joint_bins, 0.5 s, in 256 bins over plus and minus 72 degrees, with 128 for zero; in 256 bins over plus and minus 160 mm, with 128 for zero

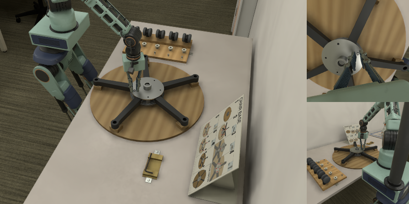R joints 53 46 36 100 -36 46 -115, 484 -233 80, 0 0 -100, -91 -42 0, 15. Torso joints 388. Base. Camera 848 -1335 1116, -17 69 -70, 97 25 1

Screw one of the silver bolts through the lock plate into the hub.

129 129 130 128 126 129 119 0 128 128 128 128
